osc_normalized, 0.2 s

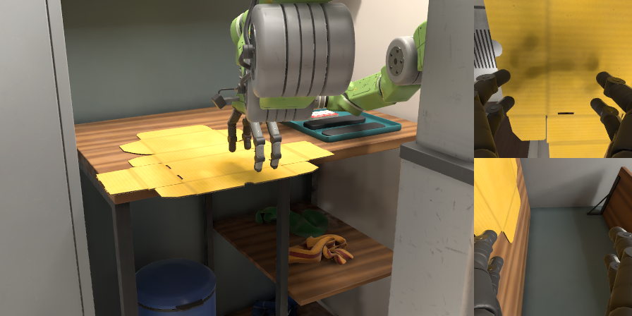R 703 -98 902, 48 87 6, -3 -5 100, 126, tips 18 -74 147, 18 74 147, -18 74 147, -18 -74 147. L 444 50 837, 6 0 -100, 100 -2 6, 100, tips 19 58 146, 18 -58 147, -18 -57 147, -18 58 146. Base. Camera -495 560 1183, 85 -43 -32, -45 -89 -1

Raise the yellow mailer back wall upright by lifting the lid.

[0.000, 0.000, 0.000, 0.000, 0.000, 0.000, -1.00, 0.000, 0.000, 0.000, 0.000, 0.000, 0.000, 0.000, 0.000, 0.000, 0.000, 0.000, 0.000, -0.007, -0.002, -0.073, 0.000, 0.000, 0.000, -0.59, 0.000, 0.000, 0.000, 0.000, 0.000, 0.000, 0.000, 0.000, 0.000, 0.000, 0.000, 0.000, 0.000, 0.000, 0.000]
